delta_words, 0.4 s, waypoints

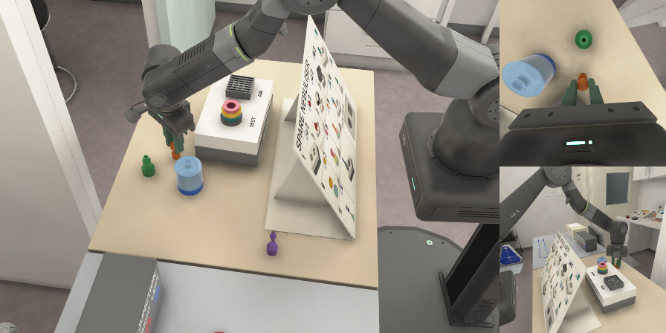R -161 888 822, 0 100 0, -69 0 73, 22. Base. Camera 1737, 1 76 65, 100 -1 0

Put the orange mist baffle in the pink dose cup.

R right 38 up 107 away 13 ccw 6 close 1 B500500500
